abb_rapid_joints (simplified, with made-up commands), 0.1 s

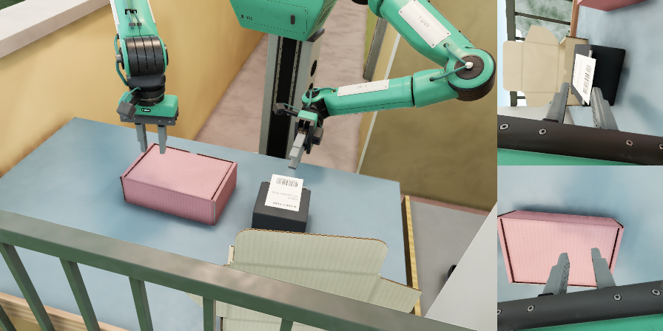R joints 99 3 -120 57 114 -71 23, 725 -6 953, 1 -1 -100, 42 -91 1, 30. L joints 61 55 -114 128 -32 -85 23, 518 255 884, 96 9 -26, -26 -2 -97, 30. Torso joints 667. Base. Camera 1261 472 1461, -71 -32 -62, -45 89 6
T_ROB_R: MoveAbsJ [98.6,2.7,-120.0,56.6,113.8,-71.0,22.9], v10, fine, tool0;
T_ROB_R: g_MoveTo 30.1;
T_ROB_L: MoveAbsJ [60.9,55.2,-114.0,127.6,-31.7,-85.4,22.9], v10, fine, tool0;
T_ROB_L: g_MoveTo 30.0;
Set_torso [667.1];
Set_base [0.0,0.0,0.0];

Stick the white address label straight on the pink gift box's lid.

T_ROB_L: MoveAbsJ [58.3,52.4,-115.7,121.6,-40.4,-87.8,27.3], v300, fine, tool0;
T_ROB_L: g_MoveTo 22.0;
Set_base [0.1,0.1,0.0];
